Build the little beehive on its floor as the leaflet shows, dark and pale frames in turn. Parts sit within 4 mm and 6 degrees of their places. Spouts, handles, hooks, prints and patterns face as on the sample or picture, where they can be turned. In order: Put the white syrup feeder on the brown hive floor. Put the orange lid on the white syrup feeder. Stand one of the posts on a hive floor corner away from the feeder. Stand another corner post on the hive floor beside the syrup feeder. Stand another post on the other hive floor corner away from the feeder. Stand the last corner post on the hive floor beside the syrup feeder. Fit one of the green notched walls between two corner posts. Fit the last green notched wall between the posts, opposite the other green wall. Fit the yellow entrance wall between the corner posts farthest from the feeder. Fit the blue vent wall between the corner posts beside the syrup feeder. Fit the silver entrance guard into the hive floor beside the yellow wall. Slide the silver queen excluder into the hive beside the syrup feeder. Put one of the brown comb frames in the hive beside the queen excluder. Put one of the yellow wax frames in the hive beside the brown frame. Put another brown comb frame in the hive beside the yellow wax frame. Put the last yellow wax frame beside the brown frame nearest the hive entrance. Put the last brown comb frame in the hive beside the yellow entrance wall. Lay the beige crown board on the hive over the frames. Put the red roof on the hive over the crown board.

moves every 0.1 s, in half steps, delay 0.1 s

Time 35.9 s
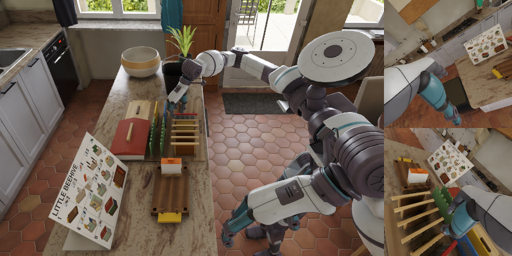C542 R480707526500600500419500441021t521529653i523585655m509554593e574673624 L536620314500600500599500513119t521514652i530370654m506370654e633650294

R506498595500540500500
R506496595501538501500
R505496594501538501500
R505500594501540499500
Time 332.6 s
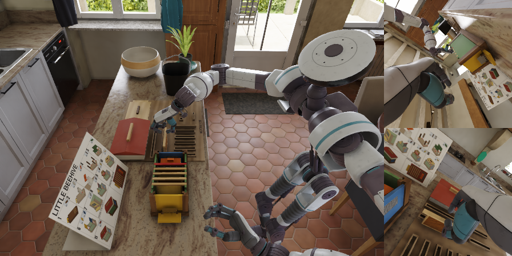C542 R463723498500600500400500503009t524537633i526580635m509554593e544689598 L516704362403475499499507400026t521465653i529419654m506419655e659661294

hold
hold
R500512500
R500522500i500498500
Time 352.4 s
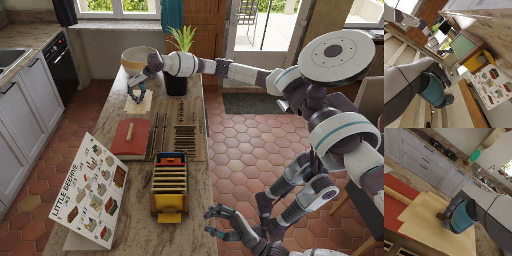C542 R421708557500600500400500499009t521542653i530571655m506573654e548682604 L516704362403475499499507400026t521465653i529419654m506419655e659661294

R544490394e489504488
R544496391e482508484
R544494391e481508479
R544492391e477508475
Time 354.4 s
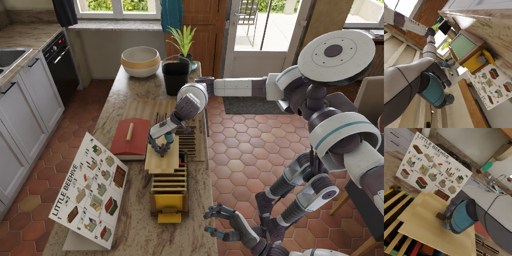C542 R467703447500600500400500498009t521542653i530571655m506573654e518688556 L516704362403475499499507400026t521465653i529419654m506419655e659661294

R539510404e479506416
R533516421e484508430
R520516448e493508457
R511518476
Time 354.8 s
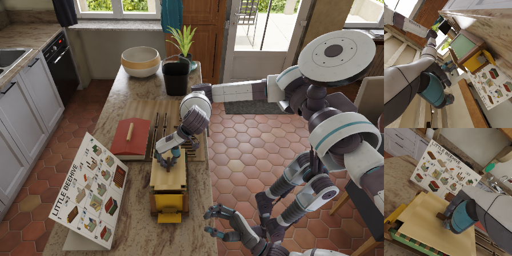C542 R474705429500600500400500498009t521542653i530571655m506573654e514688539 L516704362403475499499507400026t521465653i529419654m506419655e659661294

R503512494
hold
hold
hold
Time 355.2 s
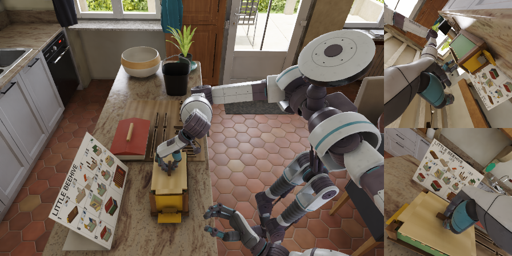C542 R475708427500600500400500498009t521542653i530571655m506573654e514690537 L516704362403475499499507400026t521465653i529419654m506419655e659661294

hold
R500500500501502501500
R500500500503504503500
R500504500
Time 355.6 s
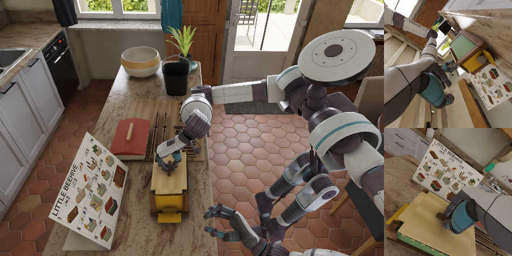C542 R475708427499600500400499499009t521542653i530571655m506573654e514690536 L516704362403475499499507400026t521465653i529419654m506419655e659661294

R500506500
R500510500
R500510500
R501510501
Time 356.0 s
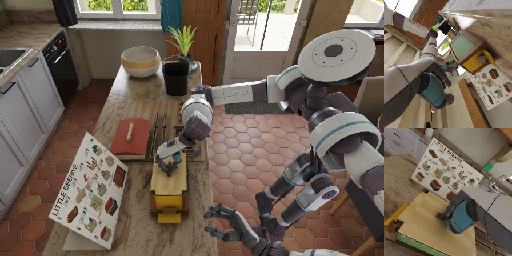C542 R475710427498600501400498500009t521542653i530571655m506573654e514690536 L516704362403475499499507400026t521465653i529419654m506419655e659661294

R501510501
hold
R500502500
hold
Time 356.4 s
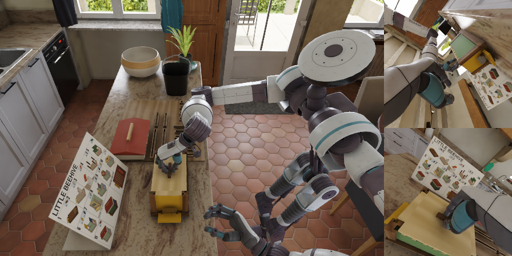C542 R475711427499600501400499500010t521542653i530572655m506573654e514692536 L516704362403475499499507400026t521465653i529419654m506419655e659661294

hold
Rt501507498i500495498m500498499
R500498500t500499500i500499500m500499500
Ri500501500m500501500
hold
Rt500500499i500501500m500501500
R500498500t500499500i500501500m500502500
R500496500t500495500i500505500m500505500
R500492500t500492500i500509500m500508500
R500482500t501495500
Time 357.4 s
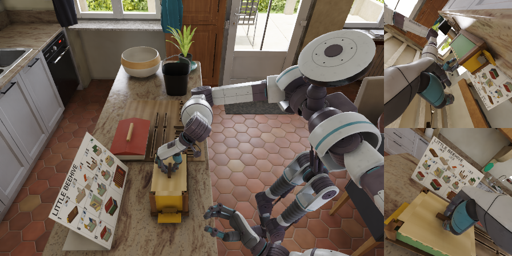C542 R475711427498600501400498500016t521539653i530575655m506576654e514691536 L516704362403475499499507400026t521465653i529419654m506419655e659661294

R499470501
R491464511
R482466525
R467472544e501478537
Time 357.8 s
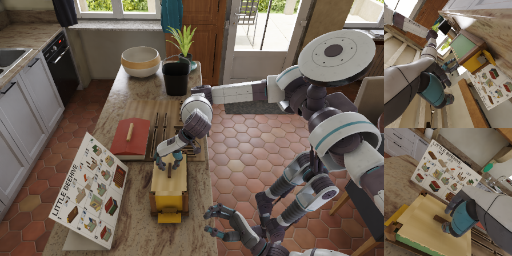C542 R474705428499600501400499500028t522534653i530582655m506582654e514688537 L516704362403475499499507400026t521465653i529419654m506419655e659661294

R457480559t500501500i500499500e506480551
R445492576m500499500e512488563
R437500585e517496569
R434506591e520500572
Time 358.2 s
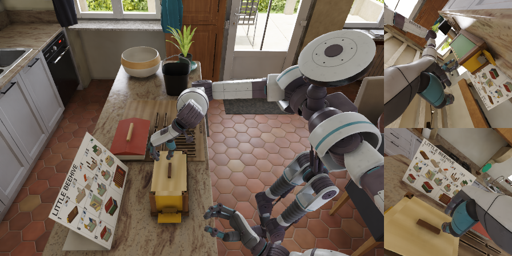C542 R466701439499600501400499500027t522534653i530582655m506582654e515685545 L516704362403475499499507400026t521465653i529419654m506419655e659661294

R433506592e523500569
R433512592e524502565
R433512592e526502560
R434514591499500499500e525500556
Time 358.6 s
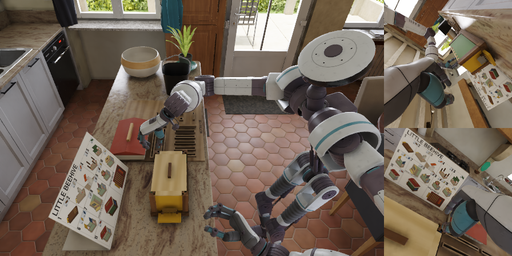C542 R452703457499600501400499500026t522535653i530581655m506581654e519685559 L516704362403475499499507400026t521465653i529419654m506419655e659661294

R431512591
R433514589
R433514589
R434516591
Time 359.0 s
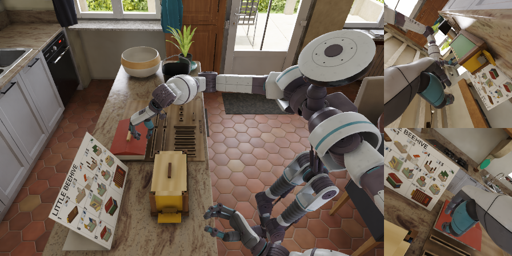C542 R436706478500600501400500500026t522535653i530581655m506581654e524686571 L516704362403475499499507400026t521465653i529419654m506419655e659661294

R434516591499498501500e518496535
R434522591e516496532
R436528587e515500525
R443538577e512508516
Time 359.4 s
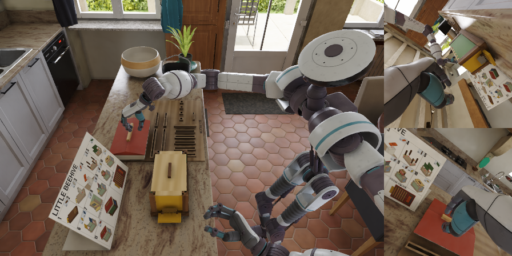C542 R424709494500600500400500499026t522535653i530581655m506581654e527685576 L516704362403475499499507400026t521465653i529419654m506419655e659661294

R452540563e511510512
R466548545e508514509
R479552530
R489542515
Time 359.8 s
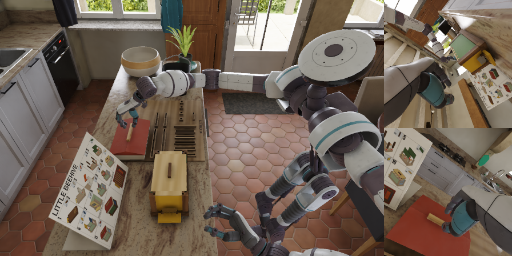C542 R414719509500600500400500499026t522535653i530581655m506581654e529688579 L516704362403475499499507400026t521465653i529419654m506419655e659661294

R497528506
R500514500
hold
hold
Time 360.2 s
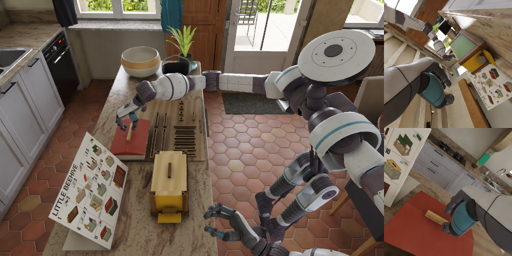C542 R413724510500600500400500499026t522535653i530581655m506581654e530690579 L516704362403475499499507400026t521465653i529419654m506419655e659661294

R500506500
R500514500t500501500i500497500m500499500
R499524501t500504500i500494500m500495500
R499526501i500494500
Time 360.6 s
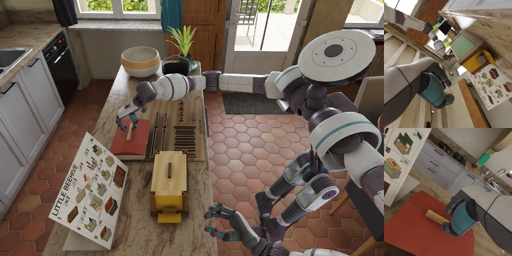C542 R413726510500600500400500499025t522535653i530580655m506581654e530691579 L516704362403475499499507400026t521465653i529419654m506419655e659661294

R500522500t500504500i500494500m500495500
R500516500t500504500i500494500m500495500
R500510500i500494500m500495500
Rt499499500i500498499m500495500
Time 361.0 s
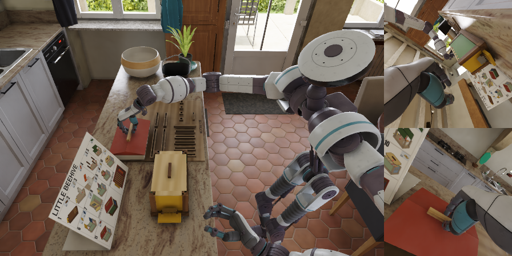C542 R413730510500600500400500499015t522539653i530573655m506575654e531692579 L516704362403475499499507400026t521465653i529419654m506419655e659661294

R500504500t500504499i500495498m500499499
Rt501512497i500491497m500498499
Rt502521494i499487496m500496498
Rt502522493i499486495m500495498
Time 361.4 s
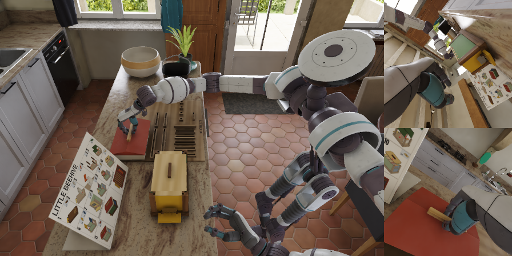C542 R413731510500600500400500499012t522539653i530571655m506572654e531693579 L516704362403475499499507400026t521465653i529419654m506419655e659661294

R500498500t502522493i499485495m501494498
R500490500
R500476500499500499500m501494497
R501450499i500485494m500494497
R502426496e490464498
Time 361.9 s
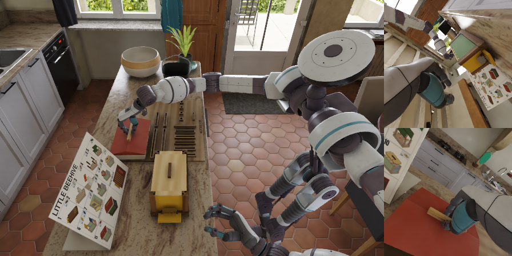C542 R413729510500600500400500499011t521540653i529571655m506572654e531692579 L516704362403475499499507400026t521465653i529419654m506419655e659661294

R507404490e487456498
R511394485e485454495
R515400481e485462492
R518410475e485464489
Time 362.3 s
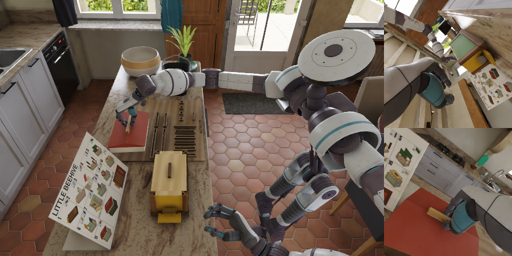C542 R414710508500600499400500499011t521540653i530570655m506572654e528683578 L516704362403475499499507400026t521465653i529419654m506419655e659661294

R524422470e486468488
R528430463e488472487
R533438456e488476484
R537446449t504522492e488478484
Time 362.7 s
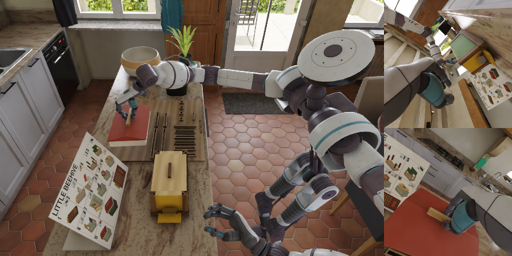C542 R418696503500600499400500499011t521540653i530570655m506572654e526679577 L516704362403475499499507400026t521465653i529419654m506419655e659661294

R540458444
R543468441
R548474434
R554484429
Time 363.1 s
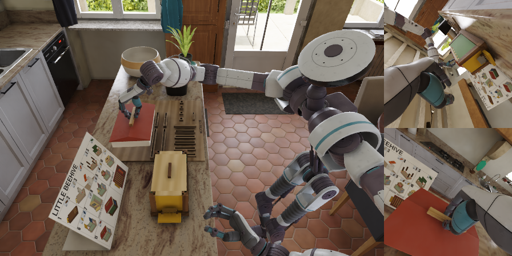C542 R426687492500600499400500499010t521540653i530571655m506572654e524675573 L516704362403475499499507400026t521465653i529419654m506419655e659661294

R561492419e486498473
R567494411e483498467
R572494404e480500458
R572496404e479502451
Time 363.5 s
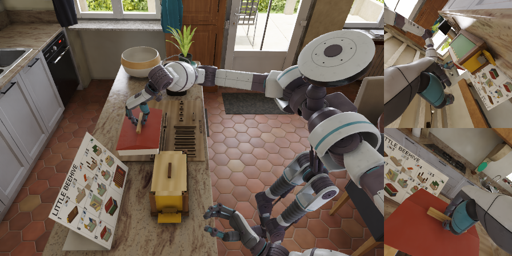C542 R438686476500600499400500499010t521540653i530571655m506572654e521675568 L516704362403475499499507400026t521465653i529419654m506419655e659661294

R570498405501498499500e478500447
R570498405e477500442
R569496407e478500438
R572496407e480500434
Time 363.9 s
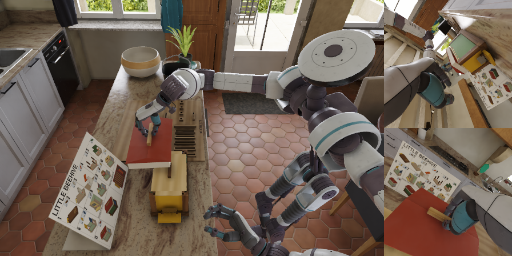C542 R453686456500600500400500498010t522540653i530571655m506572654e516676557 L516704362403475499499507400026t521465653i529419654m506419655e659661294

R572500407e481480438
R570508408e481464444
R560510417e483450455
R551516431e487462460
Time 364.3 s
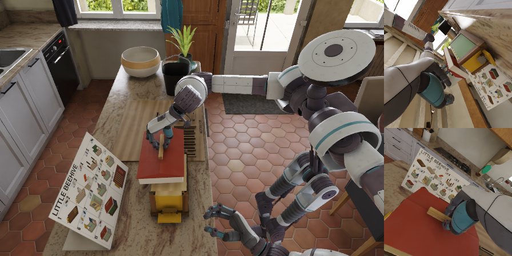C542 R467687437500600500400500498010t522540653i530571655m506572654e513673545 L516704362403475499499507400026t521465653i529419654m506419655e659661294

R533518459e494486476
R518518481e498504489
R503510497
R500502500
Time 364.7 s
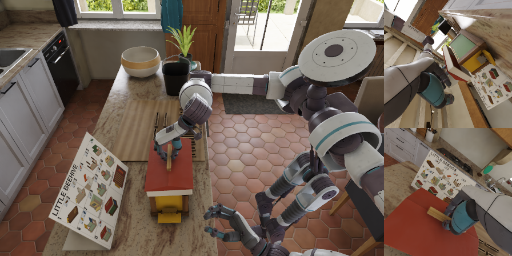C542 R475691427500600500400500498010t522540653i530571655m506572654e511669539 L516704362403475499499507400026t521465653i529419654m506419655e659661294

hold
hold
hold
hold
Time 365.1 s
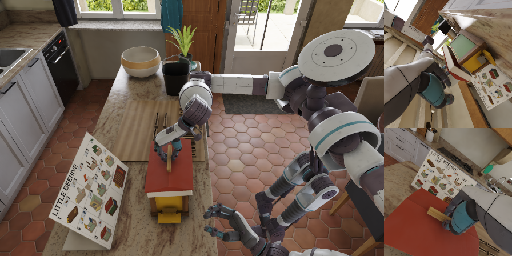C542 R475691427500600500400500498010t522540653i530571655m506572654e511669538 L516704362403475499499507400026t521465653i529419654m506419655e659661294

R500498503500500503500
R500498500501502507500
R500502500502502509500
R501504499
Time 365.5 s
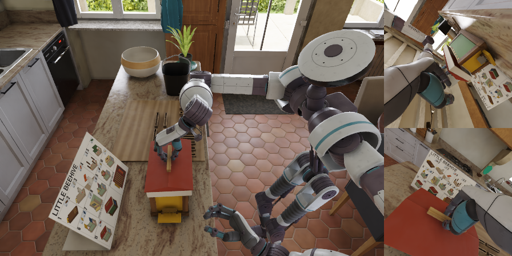C542 R475692427498600500400498499010t522540653i530571655m506572654e511669539 L516704362403475499499507400026t521465653i529419654m506419655e659661294

R500508500
R500508500
R501508501
R501508501
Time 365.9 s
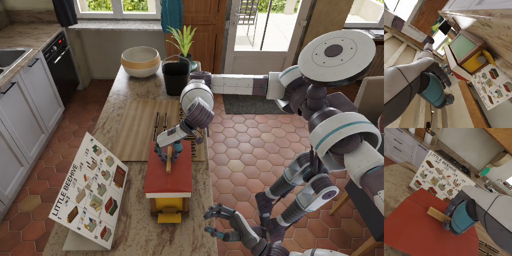C542 R475693427496600501400496499010t522540653i530571655m506572654e511670538 L516704362403475499499507400026t521465653i529419654m506419655e659661294

R501508501
R500508500
R501508499
R501508499
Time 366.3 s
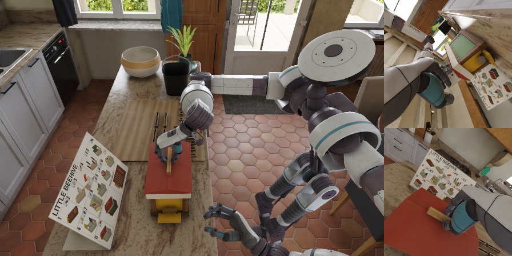C542 R475696427496600501400496499010t522540653i530571655m506572654e511672539 L516704362403475499499507400026t521465653i529419654m506419655e659661294

R500506500
R501506501
R501506501
R501508501
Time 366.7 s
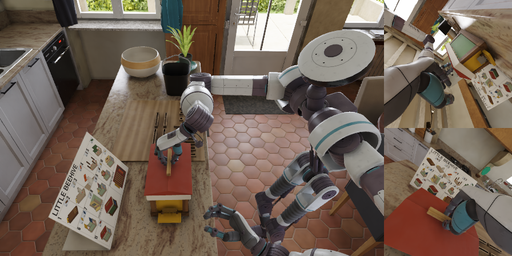C542 R475698427496600501400496499010t522540653i530571655m506572654e511673539 L516704362403475499499507400026t521465653i529419654m506419655e659661294

R500506500
hold
Rt504522493
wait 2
Rt502511497i500492498m500497499
Rt500501500i500499500m500499500
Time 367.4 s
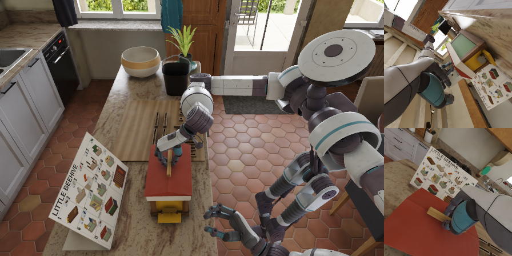C542 R475699427496600501400496499013t522539653i530572656m506572655e511673539 L516704362403475499499507400026t521465653i529419654m506419655e659661294

Rt500499500i500501500m500501500
R501498499
Rt500500499i500501499m500501499
R500496500t500499500m500501500
R500496500t500495500i500505500m500505500
R500492500t500492500i500512499m500509500
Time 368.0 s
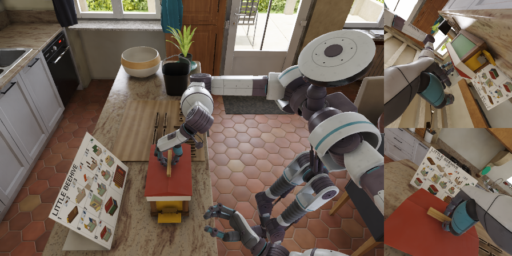C542 R475699427496600501400496499017t521537653i530574655m506575654e511673539 L516704362403475499499507400026t521465653i529419654m506419655e659661294

R500482500i500511500m500509500e499484501
R500468500t500501500i500502500m500501500
R500452500t500500501i500501500m500501500
R503444500t500497500i500503500m500504500e497450500
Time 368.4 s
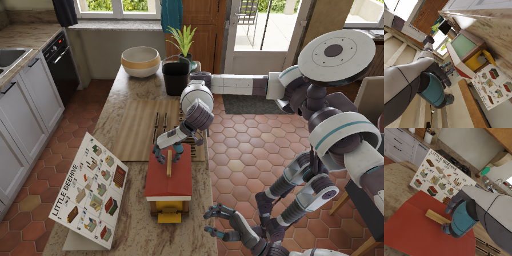C542 R475693427496600501400496499029t521533653i530582655m506581654e511669538 L516704362403475499499507400026t521465653i529419654m506419655e659661294

R506442500t500492500i500508500m500509500e498432504
R511446500t500490500i500510500m500511500e500436506
R520456501t500489500i500511500m500511500e501444504
R525460501t500492500i500508500m500508500e504438507
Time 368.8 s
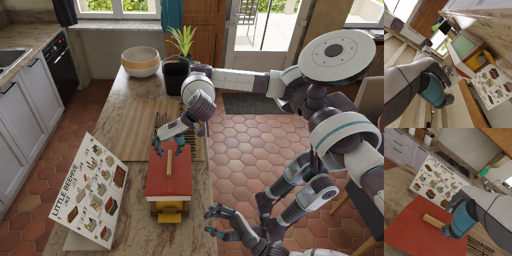C542 R477682427496600501400496499051t521522653i530593655m506593654e511657539 L516704362403475499499507400026t521465653i529419654m506419655e659661294

R533460500m500505500e507430510
R541466500e508428509
R552474501500500500500e512424510
R558476501e512430508
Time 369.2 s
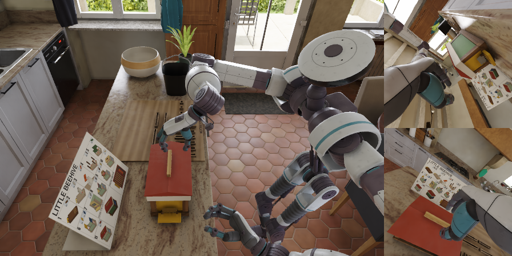C542 R484676427495600501400495499060t521518653i530597655m506598654e512646541 L516704362403475499499507400026t521465653i529419654m506419655e659661294

R565474500e517424506
R566482501e514440503
R552480501e514448501
R534492501e510466499
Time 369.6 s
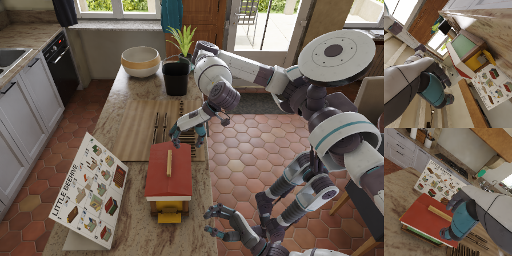C542 R497671428495600501400495499060t521518653i530598655m506598654e515632542 L516704362403475499499507400026t521465653i529419654m506419655e659661294

R516496499
hold
hold
hold
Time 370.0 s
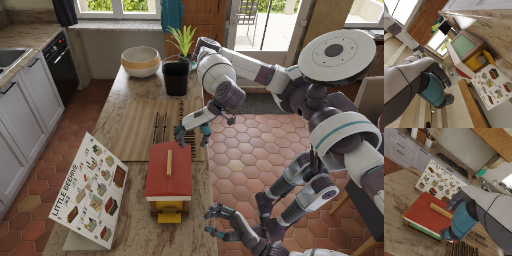C542 R500671428495600501400495499060t521518653i530598655m506598654e516627542 L516704362403475499499507400026t521465653i529419654m506419655e659661294

hold
hold
hold
hold
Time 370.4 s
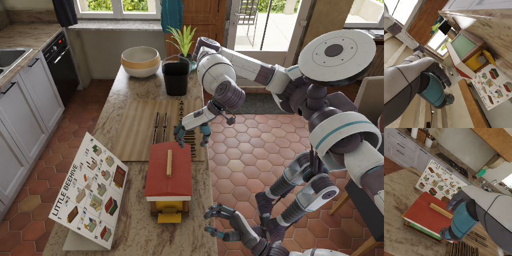C542 R500671428495600501400495499060t521518653i530598655m506598654e516627542 L516704362403475499499507400026t521465653i529419654m506419655e659661294

hold
hold
hold
hold
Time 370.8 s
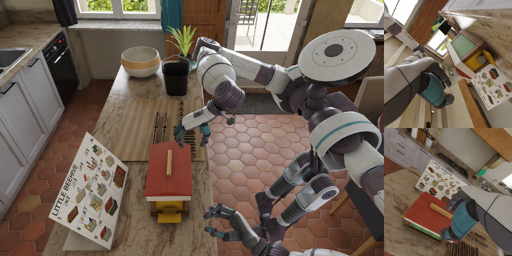C542 R500671428495600501400495499060t521518653i530598655m506598654e516627542 L516704362403475499499507400026t521465653i529419654m506419655e659661294

hold
hold
hold
hold
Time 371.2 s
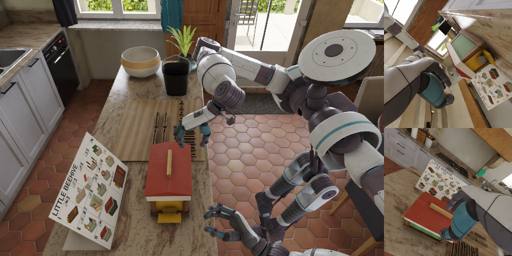C542 R500671428495600501400495499060t521518653i530598655m506598654e516627542 L516704362403475499499507400026t521465653i529419654m506419655e659661294

done
